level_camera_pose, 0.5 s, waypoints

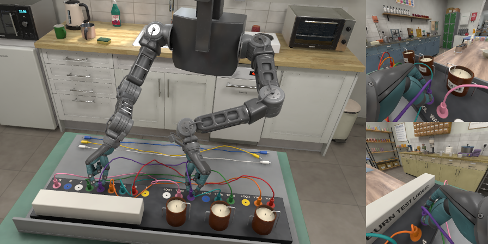R -276 813 736, 16 84 -52, -97 2 -25, 0, tips 15 37 124, 23 58 125, 6 45 63, -10 43 56. L 58 812 708, -26 85 -46, -80 7 59, 1, tips 15 -36 124, 17 -59 125, 7 -45 63, -11 -43 56. Base. Camera 899, 2 59 81, 100 -3 0
R431703434516584448403502475000t500500500i500500500m500500500r500500500 L515703427474585454420507559001t500500500i500500500m500500500r500500500 B500500500

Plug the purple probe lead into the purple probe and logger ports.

R431707435517581444403502475000t503525489i498477489 L515707428474583451419509559000t502479492i503521492m500501500
